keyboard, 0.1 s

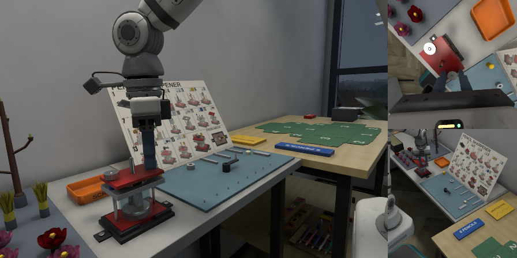R -91 136 419, 0 100 0, -22 0 98, 31. Camera 245, -1 19 98, 100 5 0

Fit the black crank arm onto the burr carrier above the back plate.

> d2 r11 w3 z8
